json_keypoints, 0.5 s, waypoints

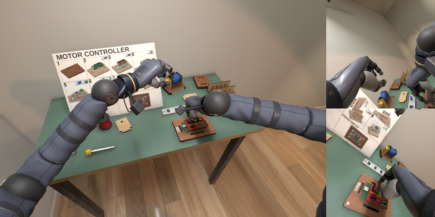R 526 -229 65, 9 0 -100, 100 0 9, 2, tips 15 35 124, 16 58 125, 7 45 63, -10 42 56, -22 41 51. L 563 -145 242, 35 -68 -65, -29 57 -76, 5, tips 15 -32 124, 15 -62 126, 6 -44 74, -10 -40 66, -21 -39 60. Base. Head -14 46. Camera 129 -19 558, 68 -16 -71, -23 -97 0
{"right": {"points": [515.8, -228.8, 184.3, 515.4, -229.2, 63.8, 536.9, -229.2, 65.7], "thumb": [15.0, 34.9, 123.8], "index": [15.9, 57.9, 125.3], "middle": [6.8, 45.0, 63.0], "ring": [-10.5, 42.0, 56.0], "little": [-22.0, 41.5, 51.0]}, "left": {"points": [521.6, -63.7, 319.5, 559.5, -138.1, 232.4, 566.9, -152.6, 251.6], "thumb": [14.7, -32.5, 124.5], "index": [15.4, -61.5, 125.7], "middle": [6.4, -43.7, 74.0], "ring": [-9.8, -40.3, 66.3], "little": [-21.2, -39.4, 60.0]}, "base": [0.0, 0.0, 0.000], "head": [-0.236, 0.796]}

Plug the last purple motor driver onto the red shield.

{"right": {"points": [515.6, -229.6, 179.3, 515.6, -230.0, 58.8, 535.9, -230.0, 60.6], "thumb": [17.0, 54.9, 116.8], "index": [18.9, 37.9, 117.3], "ring": [-10.7, 42.2, 55.9], "little": [-21.3, 40.7, 51.4]}, "left": {"points": [521.6, -63.8, 319.4, 559.5, -138.1, 232.2, 567.0, -152.8, 251.7], "thumb": [14.6, -32.4, 124.5], "index": [15.3, -61.3, 125.6], "middle": [6.3, -42.9, 73.9], "ring": [-9.8, -40.4, 66.5], "little": [-21.0, -39.5, 60.1]}}
